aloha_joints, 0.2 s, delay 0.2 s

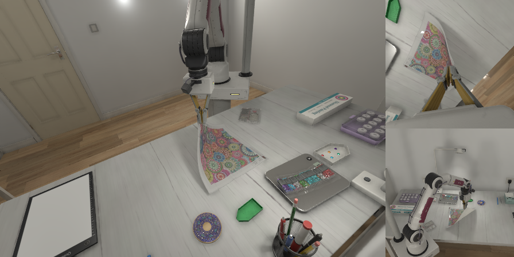R joints -4 31 95 0 54 3, 554 35 181, 1 0 -100, 2 -100 0, 1. Camera 1106 202 561, -75 -29 -59, -28 95 -12
[-0.065, 0.544, 1.650, 0.000, 0.937, 0.050, 0.01]

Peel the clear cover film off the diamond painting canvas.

[-0.070, 0.539, 1.639, 0.005, 0.957, 0.052, 0.02]
